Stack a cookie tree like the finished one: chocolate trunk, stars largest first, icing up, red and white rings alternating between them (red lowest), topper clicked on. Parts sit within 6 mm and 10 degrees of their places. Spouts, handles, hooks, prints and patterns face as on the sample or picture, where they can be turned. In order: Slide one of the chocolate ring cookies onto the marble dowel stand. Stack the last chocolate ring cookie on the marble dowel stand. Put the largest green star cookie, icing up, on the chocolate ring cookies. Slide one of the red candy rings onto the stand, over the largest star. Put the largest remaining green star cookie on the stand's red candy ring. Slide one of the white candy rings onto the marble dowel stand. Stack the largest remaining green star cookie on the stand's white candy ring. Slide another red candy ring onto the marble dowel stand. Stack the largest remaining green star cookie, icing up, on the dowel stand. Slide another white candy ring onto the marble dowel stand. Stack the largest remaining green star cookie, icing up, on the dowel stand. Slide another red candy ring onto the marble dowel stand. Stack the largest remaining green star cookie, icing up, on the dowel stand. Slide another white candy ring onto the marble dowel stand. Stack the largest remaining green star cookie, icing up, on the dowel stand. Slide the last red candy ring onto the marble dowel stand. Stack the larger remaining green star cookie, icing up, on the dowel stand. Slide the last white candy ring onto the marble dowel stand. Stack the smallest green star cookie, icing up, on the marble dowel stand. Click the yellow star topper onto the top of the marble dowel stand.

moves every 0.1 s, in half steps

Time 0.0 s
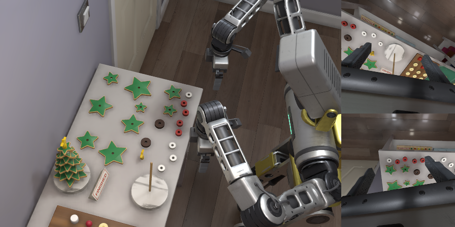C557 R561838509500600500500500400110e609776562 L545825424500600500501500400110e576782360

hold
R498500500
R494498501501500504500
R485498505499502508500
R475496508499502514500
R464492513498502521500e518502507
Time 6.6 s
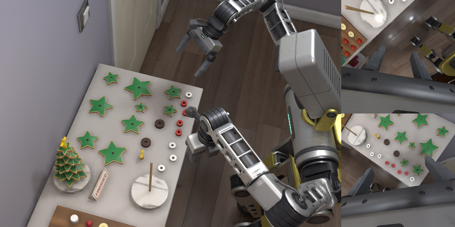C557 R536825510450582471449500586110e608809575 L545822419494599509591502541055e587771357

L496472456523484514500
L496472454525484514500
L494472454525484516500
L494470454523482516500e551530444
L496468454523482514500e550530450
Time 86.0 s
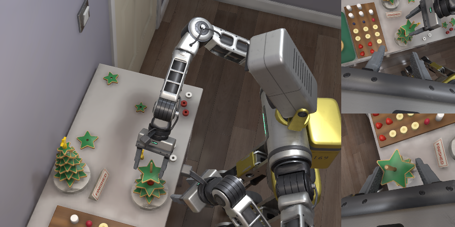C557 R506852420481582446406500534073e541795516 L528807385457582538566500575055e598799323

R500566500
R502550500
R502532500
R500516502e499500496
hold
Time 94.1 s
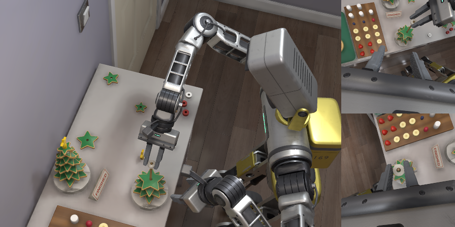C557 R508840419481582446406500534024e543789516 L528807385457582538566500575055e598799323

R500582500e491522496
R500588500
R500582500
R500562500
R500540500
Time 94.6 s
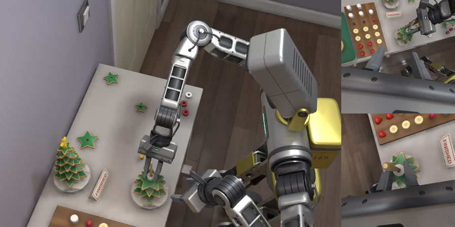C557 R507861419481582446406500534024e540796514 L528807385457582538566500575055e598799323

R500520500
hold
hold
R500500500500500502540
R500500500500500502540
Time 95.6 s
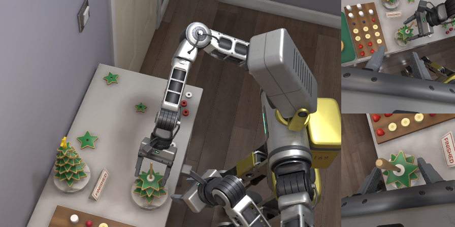C557 R507863419480582446406499534081e540797514 L528807385457582538566500575055e598799323

R504482511
R507466527
R502470555498504500500
R489482575498508500500
R457502575494516503500
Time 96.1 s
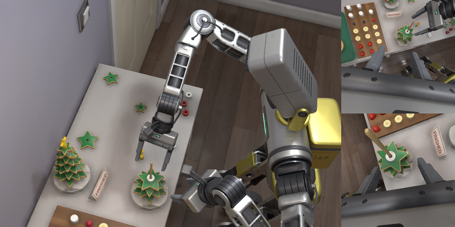C557 R506857432477581446407499538081e543794525 L528807386457582538566500575055e598799323

R424518564493522505500
R407526559493526505500
R403526560493528505500e499522518
R405526560491528506500e499524514
R405526560491526506500e496528509
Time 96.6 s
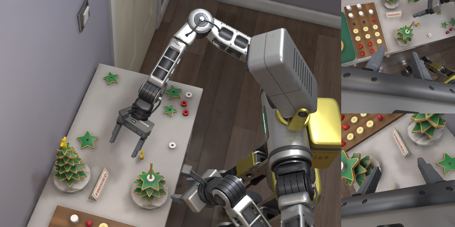C557 R481864448460575447420499559081e543800533 L528807386457582538566500575055e598799323

R405526560491526506500
R405526560493526505500
R415530556493524505500
R425536548493520505500
R436548540497512505500
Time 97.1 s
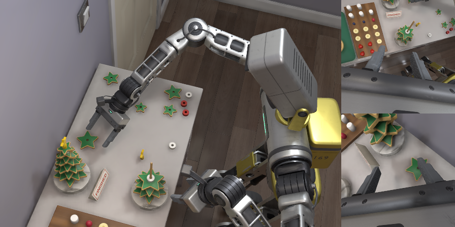C557 R460872462447570452433500574081e541811533 L528807385457582538566500575055e598799323

R445558532
R458554524
R471542517500502500500
R485522509
hold
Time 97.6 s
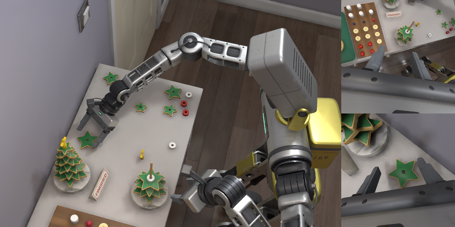C557 R450884468446569453435500576081e539825529 L528807385457582538566500575055e598799323

hold
hold
R500516502500500500497
R500532502500500500496
R502538500
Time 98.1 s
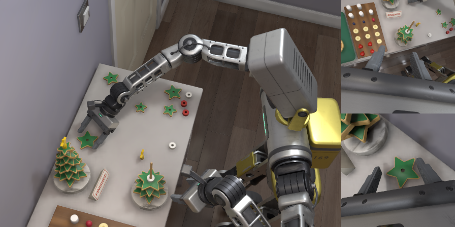C557 R450888468446570453435500576077e540827528 L528807386457582538566500575055e598799323

R500530498500500500497
R500518498
R500504500500500500497
hold
R500500502500500500497
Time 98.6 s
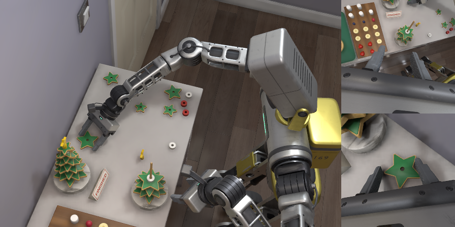C557 R450891468446569453435500576068e540829527 L528807386457582538566500575055e598799323

hold
R500502500500500500497
hold
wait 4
R502480498
R505456495500498500500
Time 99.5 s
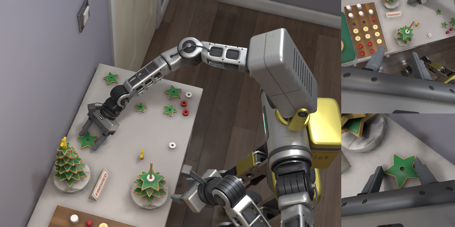C557 R450891468446570453435500576067e540828527 L528807385457582538566500575055e598799323

R518430485500494502500
R535420471500490500500
R549418459500486500500
R558424449500484500500
R561426446500484500500
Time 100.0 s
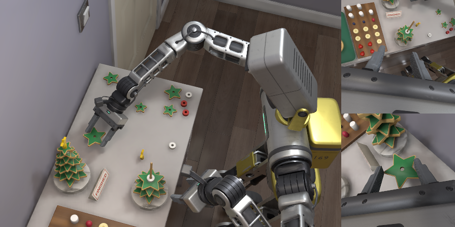C557 R461870459450569448427499569067e541814533 L528807386457582538566500575055e598799323

R564426448500484498500e512444508
R564424448500482498500e511446502
R562426448500482500500e510454500
R561426446500482500500
R561426446500482500500
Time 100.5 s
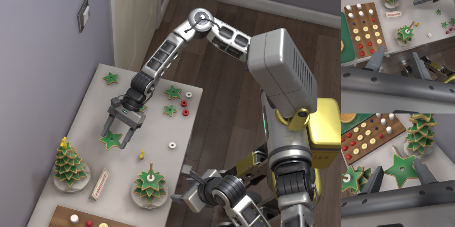C557 R478850445459569441417500556067e544800534 L528807386457582538566500575055e598799323

R563426446500482500500
R565430446500480500500
R569438443500480498500
R574450438500480498500
R578468435500482500500
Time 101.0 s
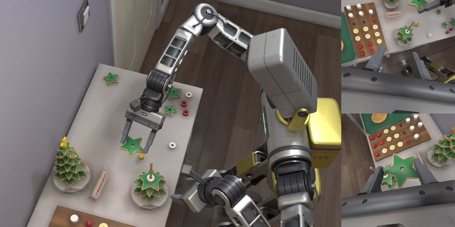C557 R496832429471570434409500541067e545792530 L528807386457582538566500575055e598799323

R576488438500486500500
R558504451500490500500
R537516467500494500500
R518514485
hold
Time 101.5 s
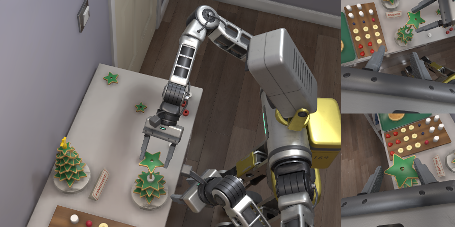C557 R510833418476570433406500533067e545788524 L528807385457582538566500575055e598799323

hold
hold
hold
R498510502e500498500
R498522502498500500500e498504500
R500532500e496508501
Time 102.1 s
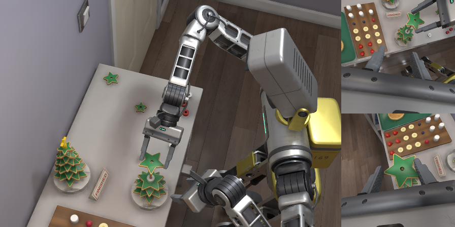C557 R509835418476569432406500533067e545788524 L528806385457582538566500575055e598799323

R500540500e493514497
R500556500e491518494
R500574500e490518490
R500580500
R500576500
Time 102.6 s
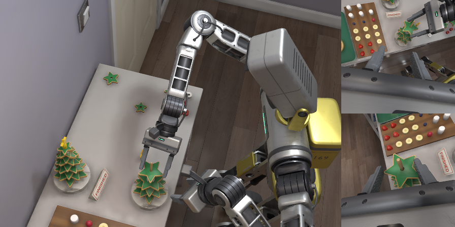C557 R509851418476569432406500533067e543793522 L528807385457582538566500575055e598799323

R500558500
R500536500
R500518500
hold
hold
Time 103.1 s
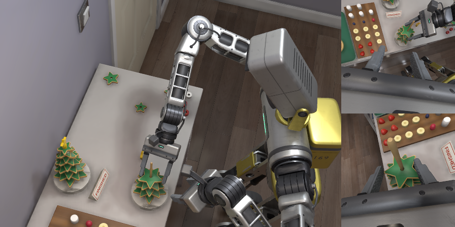C557 R509860418476569432406500533067e541796520 L528806386457582538566500575055e598799323

R500502500502500500513
hold
hold
hold
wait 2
R504478509500500498497
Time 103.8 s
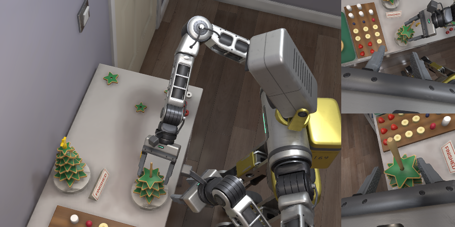C557 R509861418476570432406500533080e541796520 L528807385457582538566500575055e598799323

R508456521
R514440542500500500497
R521438563
R527468583502500500497
R529506596506500497500e541502584
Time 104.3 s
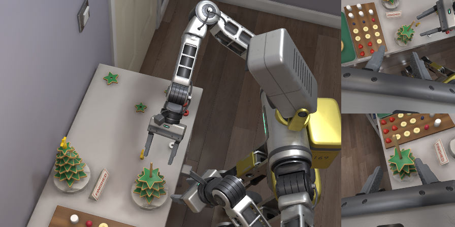C557 R514848432476570432406500534071e548792536 L528807385457582538566500575055e598799323

R531528602508500497497e545510583
R531532602508500497500
R531536602509500496497
R531538602509500496500
R531536602508500497497
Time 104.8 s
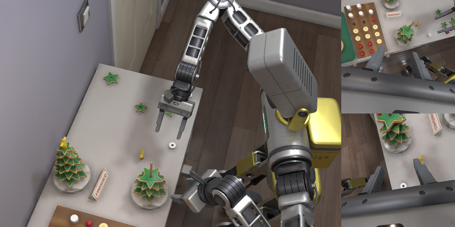C557 R522856460478575438406500534065e562798558 L528807385457582538566500575055e598799323

R531536602508500497500
R531536602508498497497e582538562
R530534600508498497500
R530534600508500497497
R530536600508500497500
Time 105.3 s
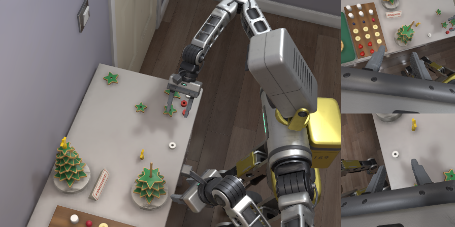C557 R530865487480579442406500533056e586810575 L528807385457582538566500575055e598799323

R527540595508500499497
R523546585508500499500
R519556574506500497497
R517562560
R512554547502500500497
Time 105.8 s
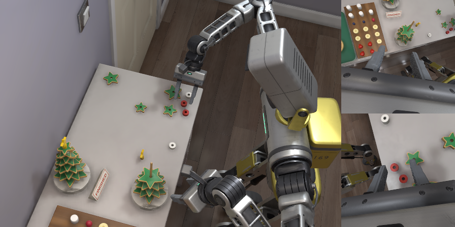C557 R537879509481582446406501533050e605820579 L528807385457582538566500575055e598799323

R508540533
R505522515500502500497
hold
R500500500500500500497
hold
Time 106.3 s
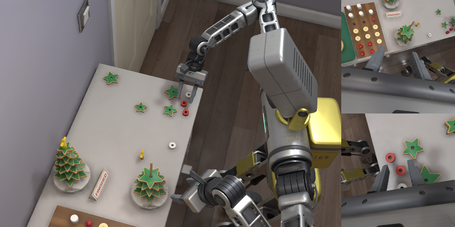C557 R538884513481582446406500534041e608822579 L528807385457582538566500575055e598799323

R498500500500500500497
R500502500
R500516500500500500497
R500530500
R498534500500500500497
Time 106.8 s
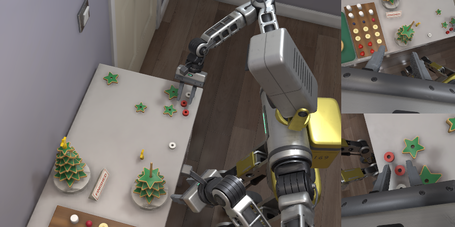C557 R538888513481582446406500534035e607822579 L528807385457582538566500575055e598799323

R498530500
R500518500500500500497
hold
R500500500500500500497
hold
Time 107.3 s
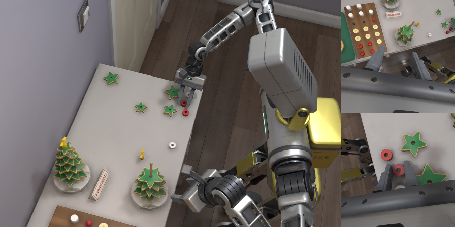C557 R538892513481582446406500534026e605821579 L528807385457582538566500575055e598799323

R500500500500500500497
hold
hold
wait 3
R500480498
R497458492
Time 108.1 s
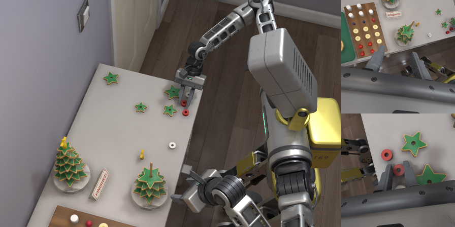C557 R538890513481582446406501533024e606821579 L528807386457582538566500575055e598799323

R491440471
R485432450
R477434431
R473442419
R473446415
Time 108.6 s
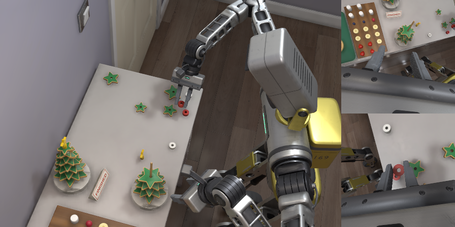C557 R533874499481582446406500534024e595816578 L528807386457582538566500575055e598799323

R472446414
R473446415
R473446415
R473446415
R473446415
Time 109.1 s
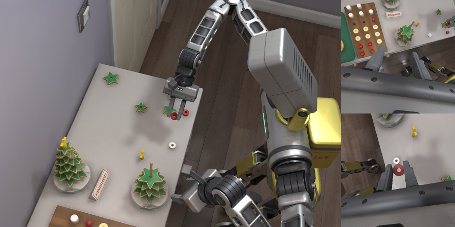C557 R526859475481582446406501533024e572805567 L528807386457582538566500575055e598799323

R473446415500500502500
R473446417
R473444417e449452430
R473444415
R473446415
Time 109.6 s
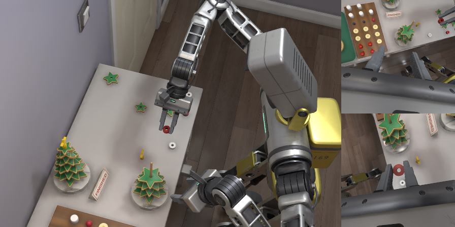C557 R519846455481582446406500533024e556793549 L528807386457582538566500575055e598799323

R473446415
R473450415
R470454414
R470466410
R472480412
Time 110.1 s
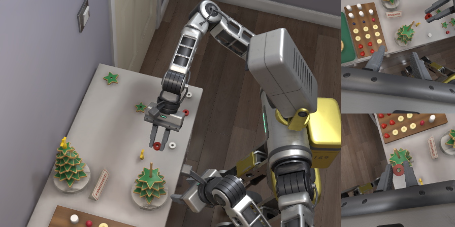C557 R511831429481582446406500533024e546787526 L528807386457582538566500575055e598799323

R478502435e484496434
R487516460
R493514483
hold
hold
